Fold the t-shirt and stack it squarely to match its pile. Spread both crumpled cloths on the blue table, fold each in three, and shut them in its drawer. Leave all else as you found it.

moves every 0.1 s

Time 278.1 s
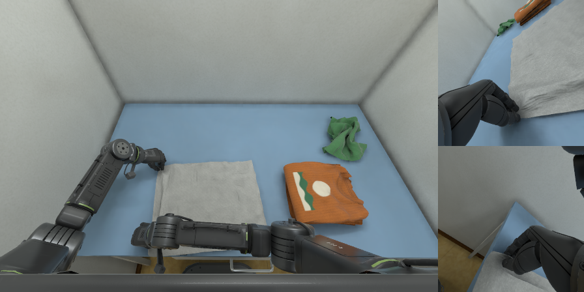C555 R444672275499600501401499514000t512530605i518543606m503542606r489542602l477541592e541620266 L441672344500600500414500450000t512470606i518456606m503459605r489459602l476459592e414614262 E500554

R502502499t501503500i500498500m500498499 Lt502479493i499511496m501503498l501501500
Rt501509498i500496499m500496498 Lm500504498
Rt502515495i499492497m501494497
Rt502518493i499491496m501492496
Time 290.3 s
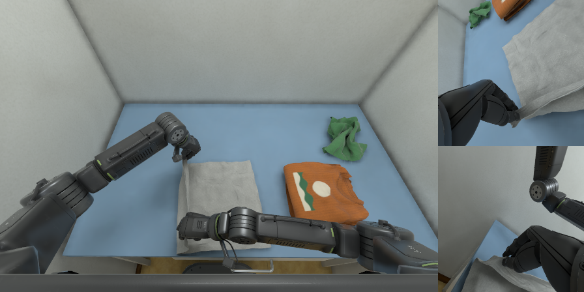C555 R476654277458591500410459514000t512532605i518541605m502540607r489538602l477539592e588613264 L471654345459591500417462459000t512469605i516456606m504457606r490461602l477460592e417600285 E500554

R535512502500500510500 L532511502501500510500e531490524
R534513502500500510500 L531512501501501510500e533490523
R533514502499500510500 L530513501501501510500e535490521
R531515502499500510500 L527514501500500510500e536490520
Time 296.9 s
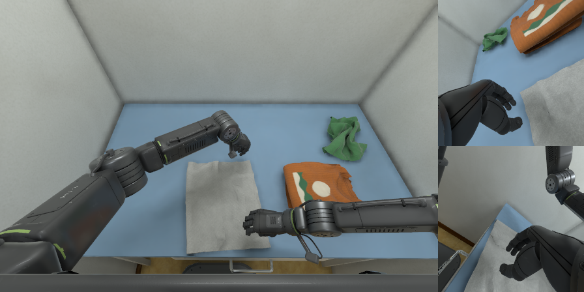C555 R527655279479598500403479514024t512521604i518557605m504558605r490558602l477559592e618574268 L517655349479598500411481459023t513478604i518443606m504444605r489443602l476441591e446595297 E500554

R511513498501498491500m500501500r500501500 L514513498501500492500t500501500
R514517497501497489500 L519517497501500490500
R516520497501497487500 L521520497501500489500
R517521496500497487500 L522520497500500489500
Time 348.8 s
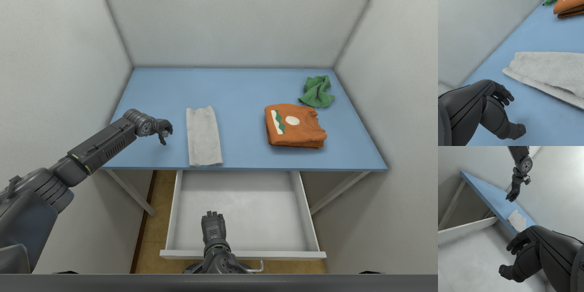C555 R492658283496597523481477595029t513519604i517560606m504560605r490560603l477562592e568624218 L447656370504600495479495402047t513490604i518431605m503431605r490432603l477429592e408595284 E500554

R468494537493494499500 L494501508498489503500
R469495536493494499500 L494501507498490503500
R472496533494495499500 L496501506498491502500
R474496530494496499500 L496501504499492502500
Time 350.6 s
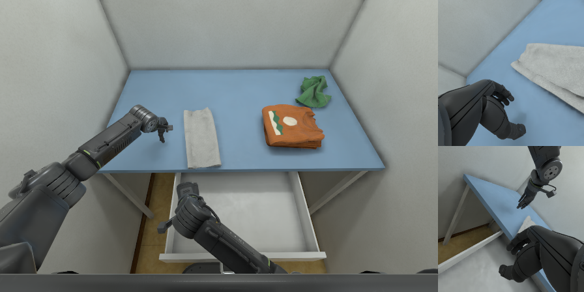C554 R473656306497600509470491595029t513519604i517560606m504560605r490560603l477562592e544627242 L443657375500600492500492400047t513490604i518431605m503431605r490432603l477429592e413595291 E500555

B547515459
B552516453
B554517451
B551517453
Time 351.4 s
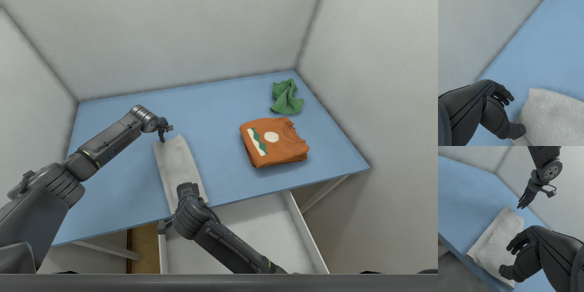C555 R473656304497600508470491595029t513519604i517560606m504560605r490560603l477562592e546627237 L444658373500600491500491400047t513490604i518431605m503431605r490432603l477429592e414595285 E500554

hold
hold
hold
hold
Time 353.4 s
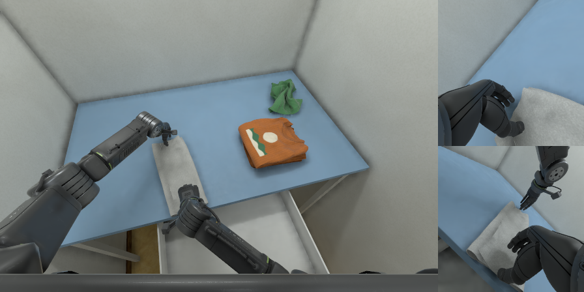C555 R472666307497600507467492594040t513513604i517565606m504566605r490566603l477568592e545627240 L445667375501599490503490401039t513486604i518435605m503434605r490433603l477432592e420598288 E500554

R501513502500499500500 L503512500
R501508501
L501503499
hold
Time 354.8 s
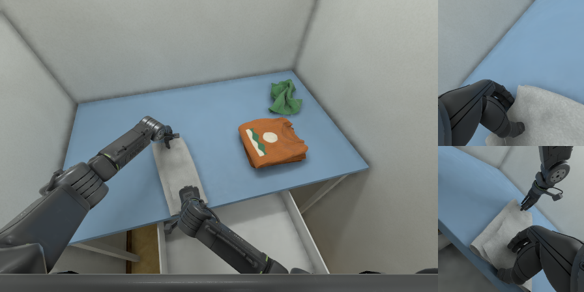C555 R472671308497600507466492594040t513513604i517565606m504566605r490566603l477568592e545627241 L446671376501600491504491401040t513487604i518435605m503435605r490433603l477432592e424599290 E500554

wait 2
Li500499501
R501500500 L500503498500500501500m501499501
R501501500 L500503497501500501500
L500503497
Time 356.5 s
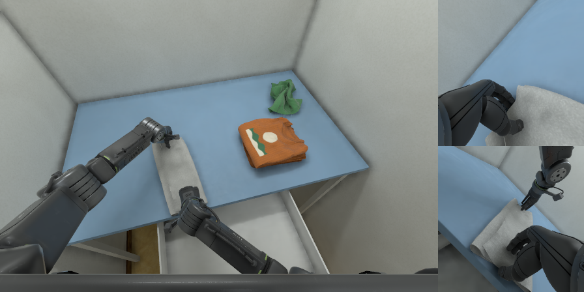C555 R472671308497600507466492594032t512516605i517560606m504561605r490561603l477562592e545627241 L445671375500600493504493400033t513483604i517437606m504439605r490438603l476436592e423600289 E500554

R499501503i500494500m500495500r500494500l500495500 L500502494t500496500i500507500m500505500r500506499l500504500
R499501503t500506500i500494500m500495500r500494500l500495500 L501502494t500496500i500507500m500506500r500506500l500504500
R500501503t500507500i500494500m500495500r500494500l500495500 L500502494t500496500i500508499m500506500r500505500l500505500
R500501503t500507500i500494500m500495500r500494500l500495500 L500502495t500496500i500508499m500505500r500504500l500505500
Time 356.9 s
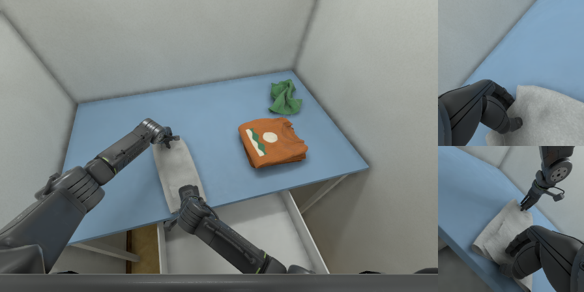C555 R472671310497600507466492594019t512522605i517552606m504554605r490553603l477555592e544627242 L446671374500600492505492400020t513478605i517445606m504446606r490446602l476442592e422600288 E500554

R500501503t500507499i500494500m500495500r500494500l500495500 L500502494t500496500i500507500m500506500r500505500l501506500
R499502503t500508499i500493499m500495500r500494499l500495500 Lt500496500i500505500m500506500r500505500l501506500
Rt500508499i500493499m500495500r500494499l500495500 L500502494t500495500i500505500m500506500r500505500l500506500
R499501502i500493500m500495500r500494500l500495500 L500502495t499495500i500507500m500506500r500505500l500506500
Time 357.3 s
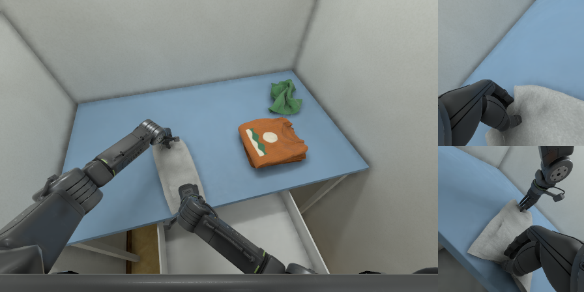C555 R471671311497600507466492594008t512527605i517546606m504549605r490546602l477549592e544627243 L446672373500600492504492400010t513474605i517451606m504453606r490452602l477449592e421601287 E500554

Rt500506500i500494500m500495500l500495500 L500502495t499495500m500506500r500505500l500506500
R500502501t500507500i500494499m500494500r500495500l500495500 Lt499494500i500507500m500506500r500505500l500506500
Rt500504499i500493498m500494499r500494500l500495500 Lt500494499i500508498m500506499r500505500l500506500
Rt500503499m500493499l500495500 Lt500492499i500508498m500506499r500506500l500506500
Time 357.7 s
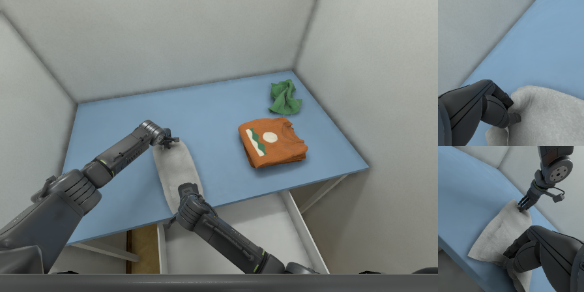C555 R471671311497600508466492594004t512528606i518543606m503545606r490540603l477543592e543626244 L446672372500600492504492400003t513472606i518456606m503457606r489457603l476456592e420601286 E500554

Rt500508498i500497499m500498499l500496500 Lt500492498i500506498m500504498r500506500
Rt501514496i499495498m500497498 L501503498t501485495i499508497m500505497l501503499
Rt502520494i499492497m500496497 Lt501479493i499511496m501506497
R501502499t502522492i499490496r500499499 Lm501507497
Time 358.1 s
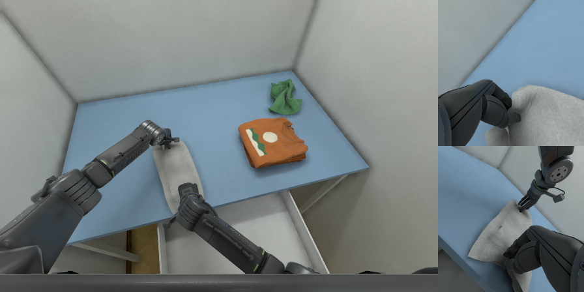C555 R471671311497600508466492594003t512528606i517542605m503545606r490539603l477540592e543626244 L446672372500600492504492400002t513472606i519457606m503458606r489460603l477460591e420601287 E500554

hold
L500503499t501479493i497511496
hold
hold
Li499512495
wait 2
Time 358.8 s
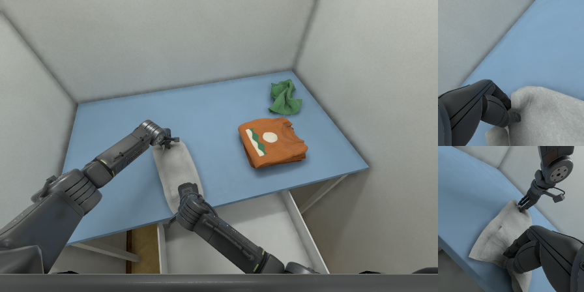C555 R471671311497600508466492594002t513529605i518542605m503545606r489539603l477540592e543626244 L446672372500600492504492400001t513472606i514457605m504459606r489461603l477460591e420601287 E500554

hold
R501500499 L500501499
R501498499e505500506 L500498499
R501494499e507500509 L500493499
R502490499m501495498e508499510 L500489499
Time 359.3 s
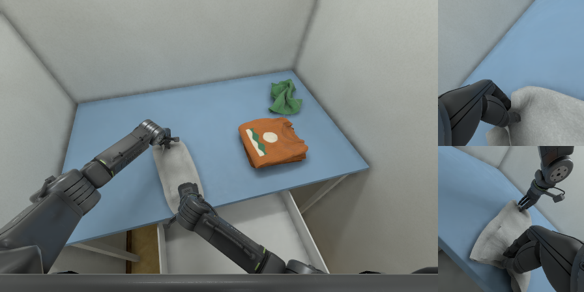C555 R471670311497600507466492594001t513529605i518542605m503545605r489539603l477540592e544626244 L446671371500600491504491400001t512471606i514457606m504459607r489461603l477460591e420601286 E500554

R502486498e506499507 L500485499
R501485497 L500483499
R501485497 L500483499
R501486498 L500484500
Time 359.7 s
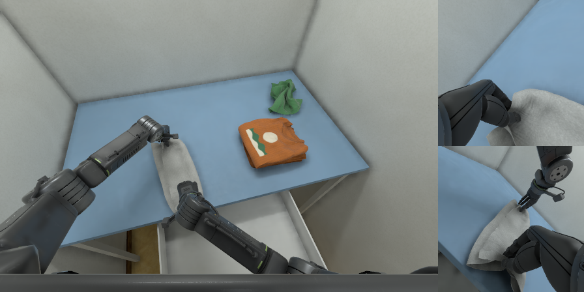C555 R471666311497600507466492594001t513530605i518542605m503545606r489539602l477540592e546626246 L446667372500600492504492400001t512471606i514457606m504459607r489461603l477460591e417600285 E500554

R501488499 L500487500
R501491499 L501489500
R501494499 L501493499
hold
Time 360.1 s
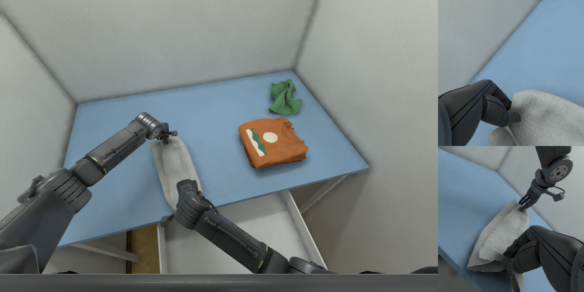C555 R471663310497600507466492594001t513530605i518542605m503545606r489539602l477540592e546626246 L445663372500600492504492400001t512471606i514457606m504459607r489461603l477460591e416599285 E500554

hold
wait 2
R501496499500499500500 L501496499501499500500
R501493498500498500500 L501492499
R502487498500496500500 L500486499
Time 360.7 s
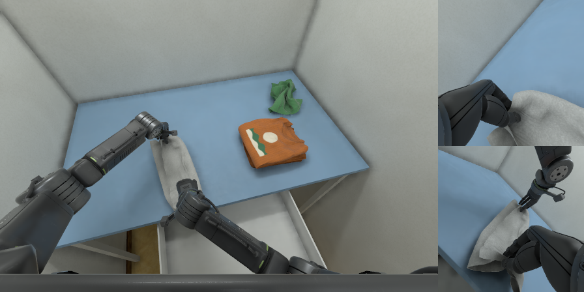C555 R471661310497600507465492593001t513530605i518542605m503545606r489539602l477540592e546626246 L445662372500600492505492400001t512471606i514457606m504459607r489461603l477460591e415599285 E500554

R502483498500494500500 L500482499501498500500
R502480498500493500500 L500480499
R501479498500493500500 L500479499501498500500
R501479498499493499500 L500479499501498500500
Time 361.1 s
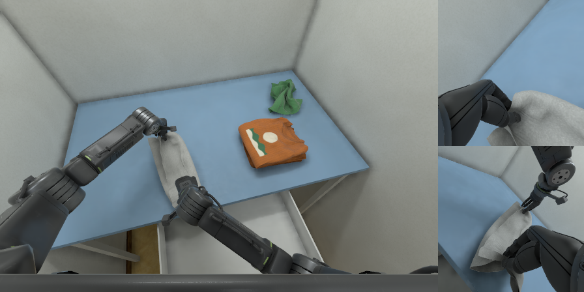C555 R472655310497600507458492591001t513530605i518542605m503545606r489539602l477540592e548626248 L445656372501600493507493400001t512471606i514457606m504459607r489461603l477460591e413597285 E500554

R501479498499493499500 L500478500502498500500
R502482498499494499500 L500481500
R502486498500495500500 L501485499
L501491499
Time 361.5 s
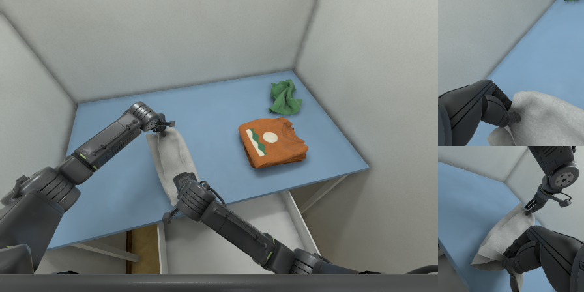C555 R472650309497600506452493588001t513530605i518542605m503545606r489539602l477540592e549626250 L445650372501600495509495401001t512471606i514457606m504459607r489461603l477460591e411596284 E500554

L501495499
R501498499
hold
hold
B499498503
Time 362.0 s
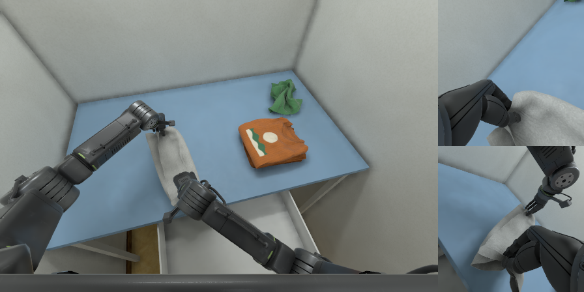C555 R472649309497600506452493587001t513530605i518542605m503545606r489539602l477540592e549626250 L445649372501600495509495401001t512471606i514457606m504459607r489461603l477460591e411596284 E500554

B497494512
B494487525
B491479539
B489471551
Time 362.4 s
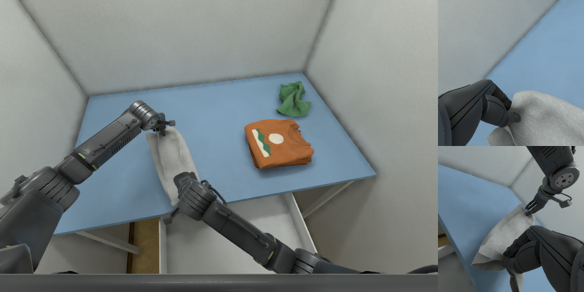C555 R473650309497600506452493587001t513530605i518542605m503545606r489539602l477540592e550626249 L446650372501600495509495401001t512471606i514457606m504459607r489461603l477460591e412596284 E500554

B487466562
B485461570
B484458576
B483456579
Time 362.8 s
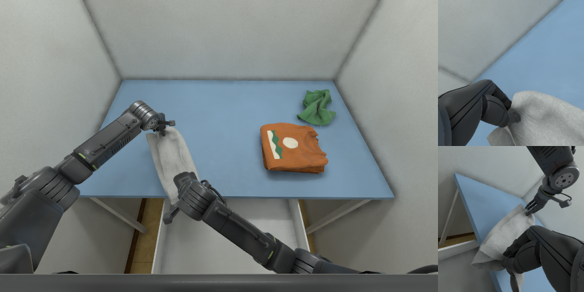C555 R472649309497600506452493587000t513530605i518542606m503545606r490539602l477540592e549626250 L445649372501600495509495400001t512471606i514457606m504458607r489461603l477460591e411596285 E500554

B483456580
B483457579
B485459575
B486463568
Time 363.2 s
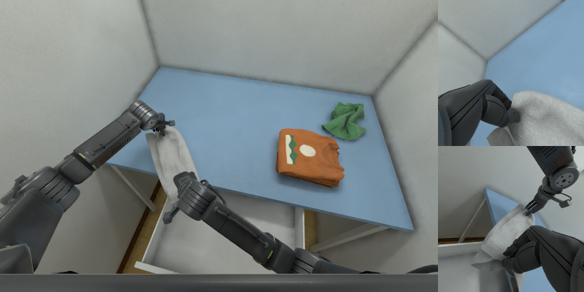C555 R472649310497600506452493587000t513530605i518542606m503544606r490539602l477540592e548626251 L445649372501600495509495400001t512471606i514457605m504458607r489461603l477460591e411596288 E500555

B487468559
B489474548
B492481536
B495488522
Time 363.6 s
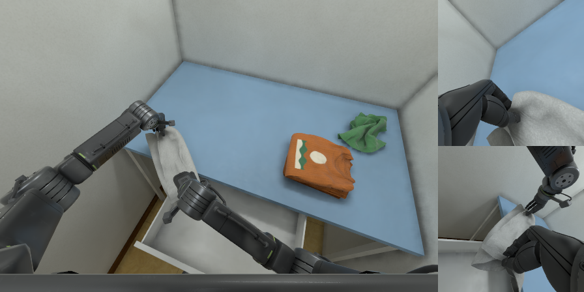C555 R472649310497600506452493587000t513531605i518542606m503544606r490538602l477540592e548626251 L445649372501600495509495400001t512471606i514457605m504458607r489461603l477460591e410596286 E500555

B498495509
hold
hold
hold
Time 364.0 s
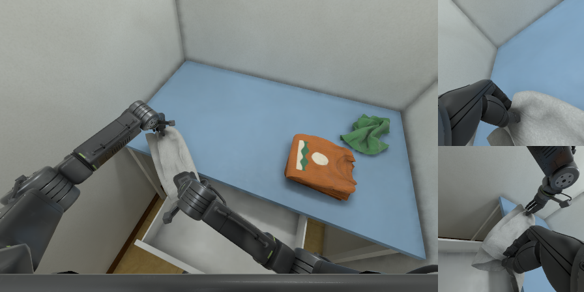C555 R472650309497600506452493587000t513531605i518542606m503544606r490538602l477540592e549626250 L445650372501600495509495401001t512471606i514457605m504458607r489461603l477460591e411596284 E500554

hold
hold
hold
hold
hold
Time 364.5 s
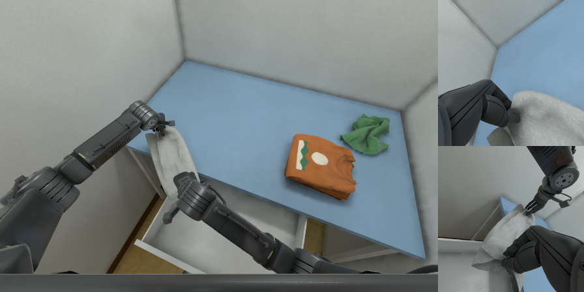C555 R472649309497600506452493587000t513531605i518542606m503544606r490538602l477540592e549626250 L445649372501600495509495401001t512471606i514457605m504458607r489461603l477460591e411596285 E500554

R503499498 L502499497
R506499497500499500500 L503499496
R509499496 L504499493501499500500
R511499495500498500500 L504499492
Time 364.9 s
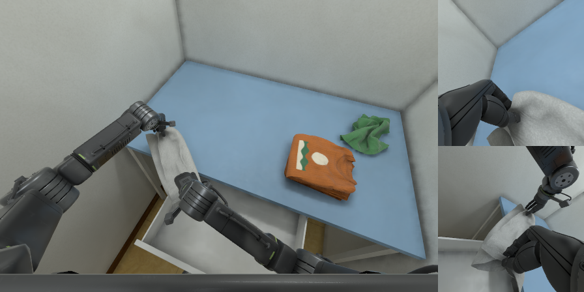C555 R473649309497600506451493587000t513531605i518542606m503544606r490538602l477540592e550626250 L446649371501600495509495401001t512471606i514457605m504458607r489461603l477460591e411596284 E500554

R512499494501498500500 L505499491501498500500
R514500493501497499500 L506499489
R516500492501497499500t501519493 L507499488501498500500
R519500492500496499500 L508499486501498500500
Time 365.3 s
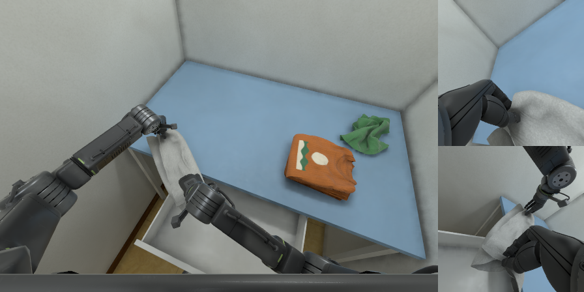C555 R477649307497600507449493586000t513531605i518542606m503544606r490538602l477540592e554626249 L447649368501600496511496401001t512471606i514457605m504458607r489461603l477460591e409597282 E500554

R521500491500496500500 L509499484501497500500
R524500491500496499500 L509499483501497500500
R525500490500495499500 L510499481501497499500
R527500489501495499500 L511500480501497499500
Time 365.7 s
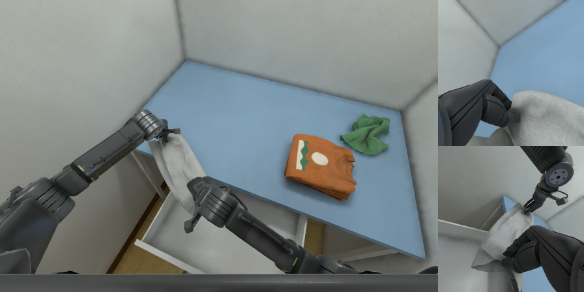C555 R484649305498600507445493583000t513531605i518542606m503544606r490538602l477540592e562626247 L450649363501600497514497401001t512471606i514457605m504458607r489461603l477460591e408599279 E500554

R528500488501495499500 L512500478501496499500
R530501488501495499500 L513501477501496500500
R530501488500494499500 L514500476501496500500
R531502488500494499500 L514501475502496500500
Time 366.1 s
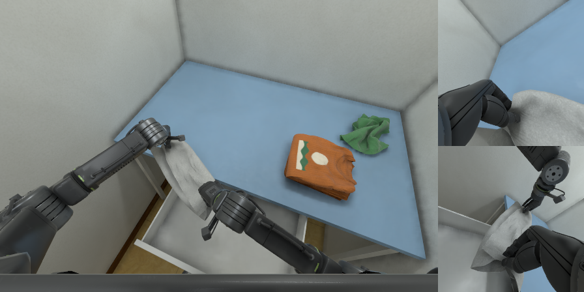C555 R493650301498600508440493580000t513531605i518542606m503544606r490538602l477540592e572625244 L453650357502600499518498402001t512471606i514457605m504458607r489461603l477460591e407601276 E500554

R530502488500494499500 L514501475502496499500
R530503489501494499500 L514503475502496499500
R530503489501494499500 L514503475
R530504489501494499500 L514504475501497500500e501507491
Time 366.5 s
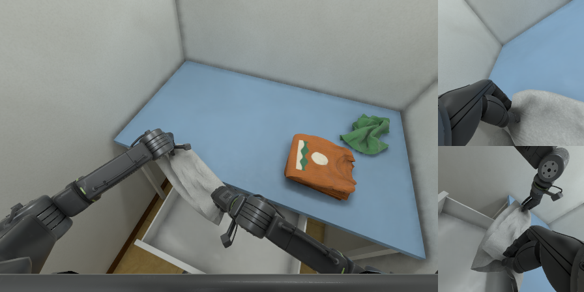C555 R503651298499600508435493575000t513531605i518542606m503544606r490538602l477540592e584621241 L458651349503600501522501402001t512471606i514457605m504458607r489461603l477460591e407604272 E500554

R530504489500494499500 L514504474501496500500e501507491
R530505489500494499500 L514505474501496500500
R529506489500494499500 L514506474502496499500
R529507490501494499500 L515506474502496499500e503507492
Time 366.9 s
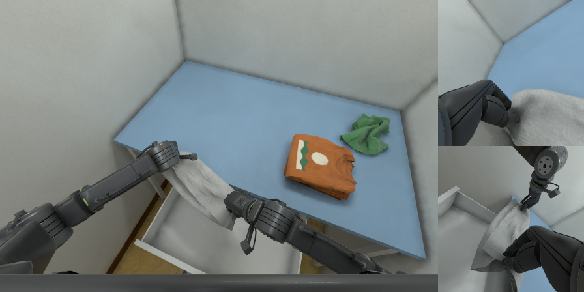C555 R512652295499600508430493571000t513531605i518542606m503544606r490538602l477540592e595615239 L462652341503600503526502404001t512471606i514457605m504458607r489461603l477460591e408607269 E500554

R528507491501495499500 L517506474e495491509
R527508491501495499500 L518506475501497499500e488463538
R526509491501495499500 L517508475501497499500e489438562
R526510491500494499500 L513511474501496500500e500426573
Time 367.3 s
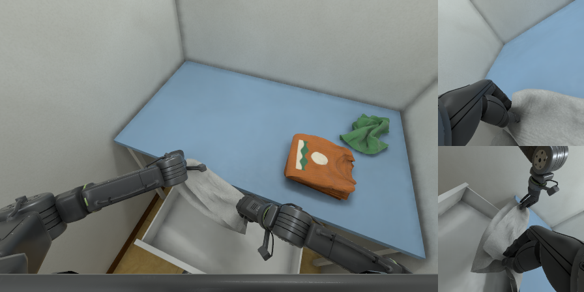C555 R521655292500600510426493566000t513531605i518542606m503544606r490538602l477540592e604608237 L469654333505600505529504404001t512471606i514457605m504458607r489461603l477460591e405599277 E500555

R527511491500494499500 L509513473500495500500e518427571
R528512491501494499500 L507513473500495501500e534435564
R528513491501494499500 L508513473500495501500e548444556
R528514490501494499500 L509513473501495501500e559455547
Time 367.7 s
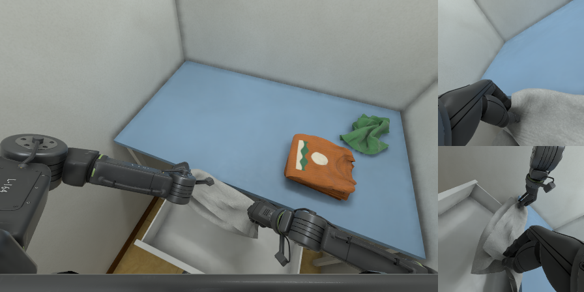C555 R530659290500599510421494561000t513531605i518542606m503544606r490538602l477540592e611600235 L473659324505600507534505406001t512471606i514457605m504458607r489461603l477460591e413579297 E500554

R527516491501494499500 L511515474501495501500e565465538
R526517491501494499500 L512516474501495501500e569474529
R526518492501494499500 L514517474501495500500e569484520
R525519491500494499500 L514519475501496500500e561495511
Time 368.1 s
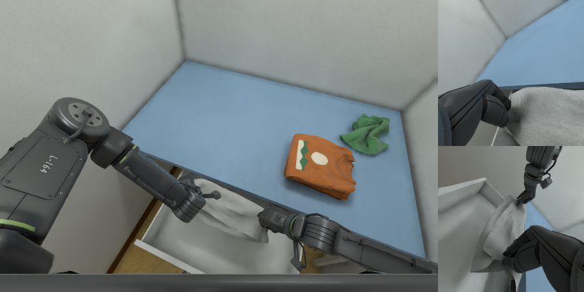C555 R538664287500599511417494556000t513531605i518542606m503544606r490538602l477540592e616593234 L477664316505600508538506408001t512471606i514457605m504458607r489461603l477460591e434570308 E500554

R519522494501496498500 L512522482501497500500
R511525497502498498500 L507525490502498499500
R504527499503499498500 L503527497503499499500
R501527501504500498500 L500527500504500498500e501526491
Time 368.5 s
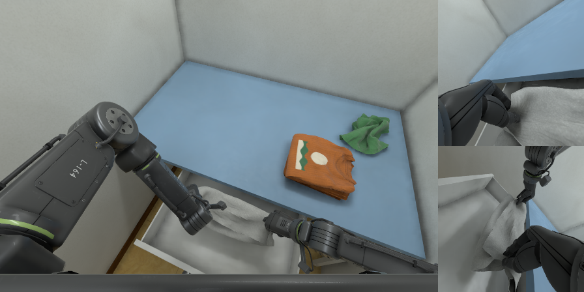C555 R543672286501599513415494552000t513531605i518542606m503544606r490538602l477540592e616593234 L480672312505599511541508409001t512471606i514457605m504458607r489461603l477460591e444575308 E500554

R500526501504500498500 L500525501504500499500e499527490
R500524502504500498500 L500523500504500499500e498524490
R500522501 L500521500503500499500e498523490
R500519501503500499500 L500519500503500499500e497522489
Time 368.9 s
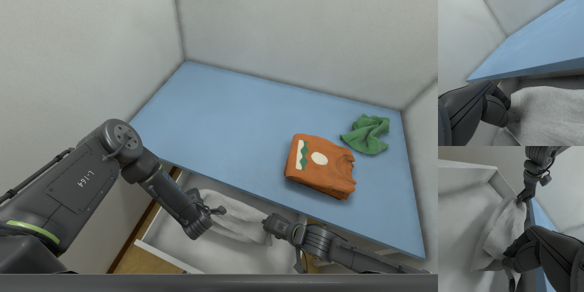C555 R543680287503599517415493552000t513531605i518542606m503544606r490538602l477540592e613598232 L480680312506599515541511410001t512471606i514457605m504458607r489461603l477460591e444583305 E500554

R500517500 L500518500503500499500e496520489
R499515500502500499500 L500516500503500499500e497518490
R500514501502500499500 L499514500e495517490
R500512501502500499500 L500511500502500499500e494515491
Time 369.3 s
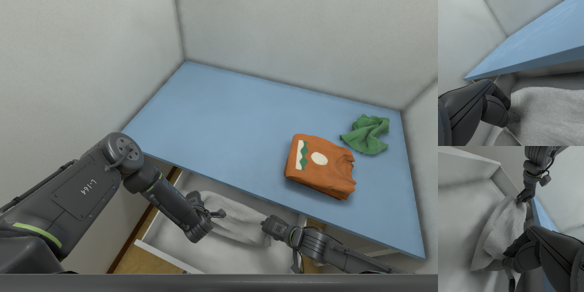C555 R544685287504598519415493552000t513531605i518542606m503544606r490538602l477540592e610601231 L481685313507598517541513410001t512471606i514457605m504458607r489461603l477460591e443589301 E500554

R500510501502500499500 L500509500e493513492
R500507500 L499508500e493512492
R499505500 L499505500501500499500
hold
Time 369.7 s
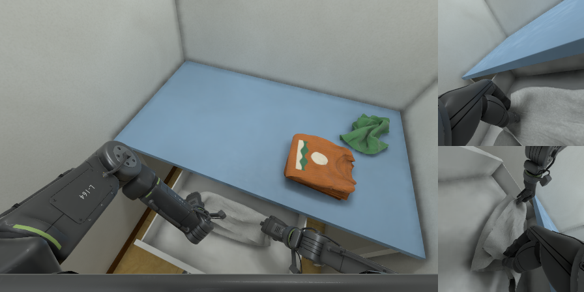C555 R544689288504598521415493552000t513531605i518542606m503544606r490538602l477540592e609603231 L481689313507598518541514410001t512471606i514457605m504458607r489461603l477460591e441593299 E500554

hold
hold
R500499499
hold
hold
R499499499 L498500499
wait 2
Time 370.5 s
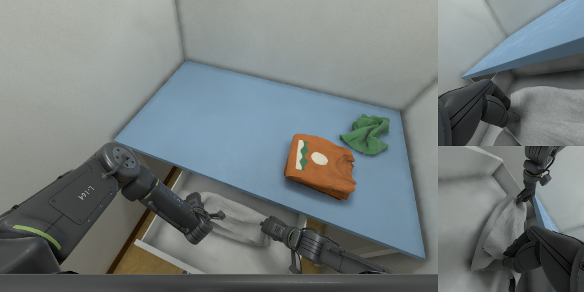C555 R544689288504598521415493552000t513531605i518542606m503544606r490538602l477540592e609603231 L481689313508598519542514410001t512471606i514457605m504458607r489461603l477460591e441593298 E500554

R499499499
hold
L499499500
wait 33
R500500501 L500500501
R501500503 L501501503e498503498
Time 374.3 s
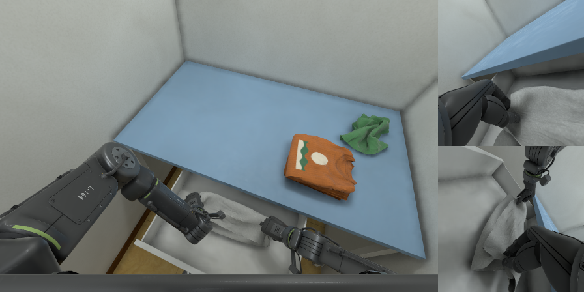C555 R544689288504598521415493552000t513531605i518542606m503544606r490538602l477540592e609603231 L481689313508598519542514410001t512471606i514457605m504458607r489461603l477460591e441593299 E500554

R502501506 L502502506e496505496
R503502509 L503503508e496507495
R504504511 L504504510e497507495
R505505512 L505505512e499507495
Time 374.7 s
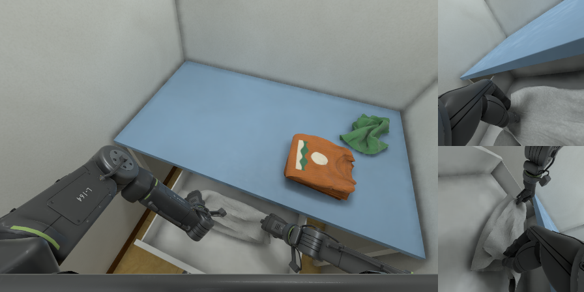C555 R545690290504598521415493552000t513531605i518542606m503544606r490538602l477540592e609603233 L481690315508598519542514410001t512471606i514457605m504458607r489461603l477460591e440595297 E500554

R505506513 L505506513e500507494
R505506512 L505506512e501508494
R503507511 L504507511e501508494
R503507509 L503507509e500509493
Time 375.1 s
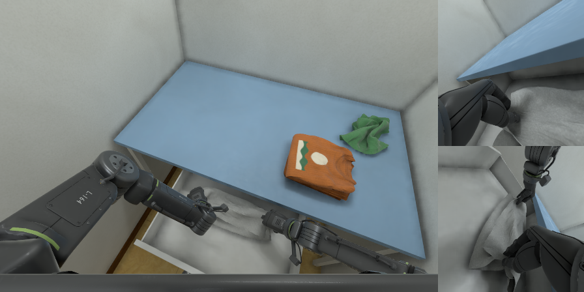C555 R546692295504598521415493552000t513531605i518542606m503544606r490538602l477540592e608604237 L483692320508598519542514410001t512471606i514457605m504458607r489461603l477460591e440597295 E500554

R502507507 L502508507e500510493
R501508505 L501508505e500510492
R500508503 L501508503500500500500e500510492
R500508502499500500500 L500508501499499501500e500509492
